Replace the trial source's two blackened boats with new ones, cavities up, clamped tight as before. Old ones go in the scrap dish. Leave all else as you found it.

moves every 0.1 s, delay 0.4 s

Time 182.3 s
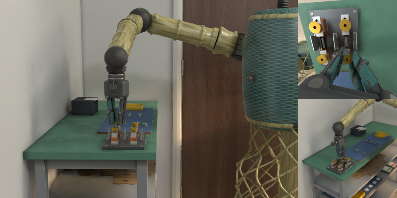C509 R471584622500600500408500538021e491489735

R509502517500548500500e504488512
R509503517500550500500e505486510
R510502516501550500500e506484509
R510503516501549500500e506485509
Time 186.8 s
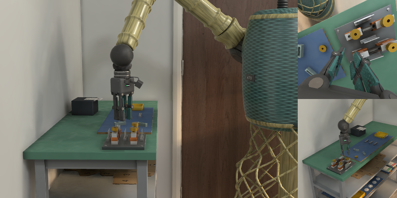C509 R475582631500600500422500437027e518441706

R496520494500519501500e501509478
R499522498500508501500
R500516499500503500485
R500507500
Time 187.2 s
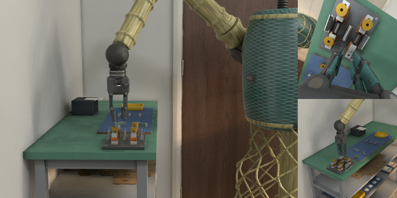C509 R471582625500600500400500496027e524440692

hold
R501500500
hold
hold
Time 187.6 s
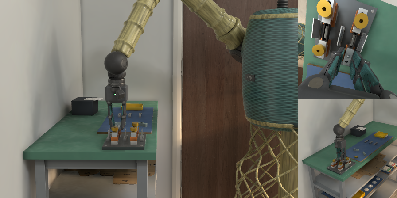C509 R471590624500600501400500504018e523444688

R500500500
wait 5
R500500501
hold
hold
R500492500
R500483500
R500477501
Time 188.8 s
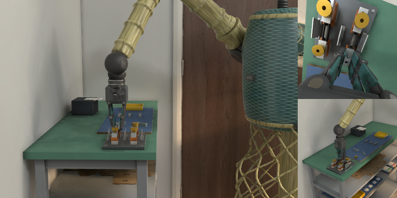C509 R471590624500600500400500504018e523444688

R501479505
R500488518e502489518
R500498532e498491524
R501506546e496492529
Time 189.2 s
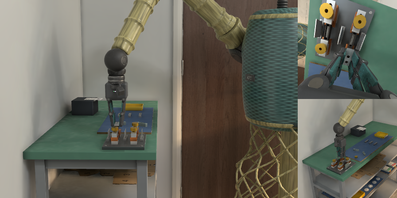C509 R471584625500600500400500504018e525441689

R502510554e496492531
R502516553e494496528
R501522546e491502521
R500525529e490508508
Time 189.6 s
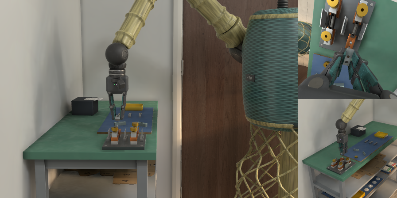C509 R471582637500600500400500504018e525436699

R501525513e491511497
R501519504e493510493
R501512500e496507494
hold
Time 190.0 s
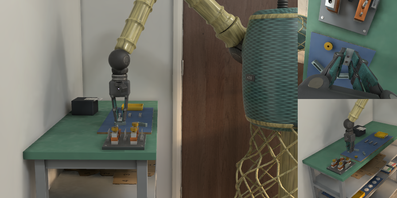C509 R471591656500600500400500504018e522437708

R500501500
hold
hold
R500500500500500500510
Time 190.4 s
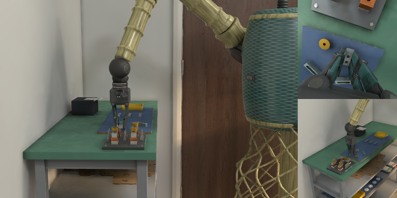C509 R472597657500600501400500504018e519440706

R500500500500500500508
hold
hold
R501498499
R501488499
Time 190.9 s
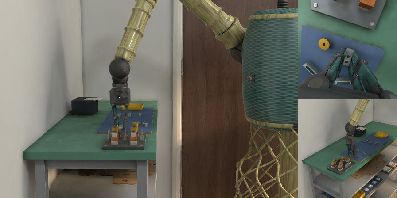C509 R472597657500600500400500504025e519440706

R500478496500500500495
R500474482
R500477466e509494488
R499483453e506501479
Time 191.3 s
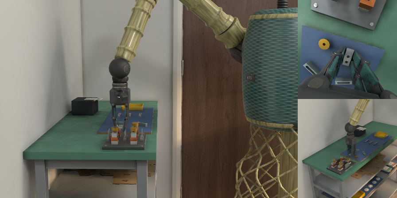C509 R472595657500600500400500504026e520439706

R499488449e504506473
R499490448e503508471
R499491447e503510471
R499496450e502513471
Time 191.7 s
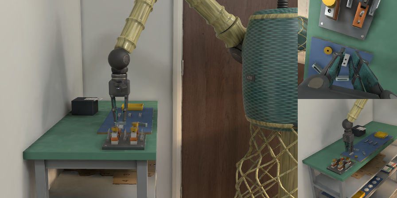C509 R471585644500600500400500504021e524436702

R499503457e501515473
R499512474e497514481
R500520491e494513489
R500519500e495510495
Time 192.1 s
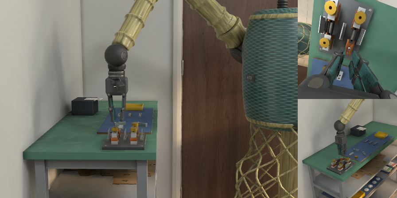C509 R471582622500600501400500504021e525441689

R500513501
R500506500
hold
hold
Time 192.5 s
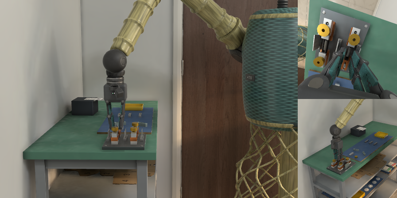C509 R470589615500600501400500504021e523447682

R500499500499500500487
hold
hold
hold
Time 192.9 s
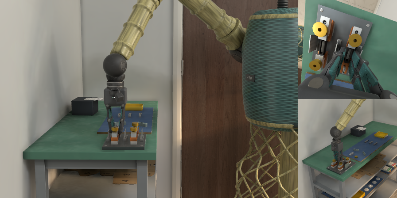C509 R470590615500600500400500504021e523448682

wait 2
R500499500503500500500
R500498499507500500500
R501496497510499500500
R501496497511499500500
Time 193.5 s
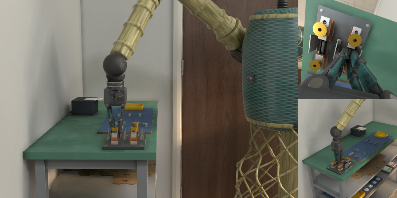C509 R470590615500600500400500504012e523448682

R500497499509500500500
R500498503505500500500
R500499505
R500500506
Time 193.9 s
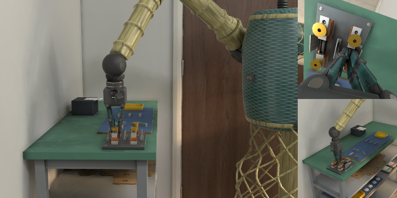C509 R470589615501599510400500503012e526449674

R500499505
R500496502
R501495501501500500500
hold
